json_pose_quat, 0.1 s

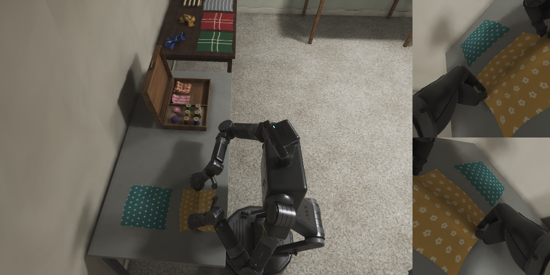R 419 -49 845, 0 0 -100, 98 20 0, 0, tips 14 36 125, 17 50 125, 6 45 63, -10 43 56, -22 42 51. L 406 158 846, 0 0 -100, -99 13 0, 0, tips 15 -38 125, 17 -51 126, 6 -45 63, -10 -43 56, -22 -42 51. Base. Camera 286 742 2336, 6 -62 -78, -100 -7 -2
{"right": {"position": [0.419, -0.049, 0.845], "rotation": [0.000, 0.631, 0.776, 0.000], "gripper": 0.000, "thumb": [0.014, 0.036, 0.125], "index": [0.017, 0.050, 0.125], "middle": [0.006, 0.045, 0.063], "ring": [-0.010, 0.043, 0.056], "little": [-0.022, 0.042, 0.051]}, "left": {"position": [0.406, 0.158, 0.846], "rotation": [0.003, 0.658, -0.753, 0.000], "gripper": 0.000, "thumb": [0.015, -0.038, 0.125], "index": [0.017, -0.051, 0.126], "middle": [0.006, -0.045, 0.063], "ring": [-0.010, -0.043, 0.056], "little": [-0.022, -0.042, 0.051]}, "base": [0.000, 0.000, 0.000]}

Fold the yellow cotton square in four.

{"right": {"position": [0.420, -0.049, 0.869], "thumb": [0.019, 0.066, 0.112], "index": [0.023, 0.021, 0.109], "ring": [-0.011, 0.042, 0.056]}, "left": {"position": [0.409, 0.158, 0.870], "rotation": [0.000, 0.655, -0.756, 0.003], "thumb": [0.018, -0.068, 0.111], "index": [0.023, -0.022, 0.110], "little": [-0.021, -0.041, 0.051]}}
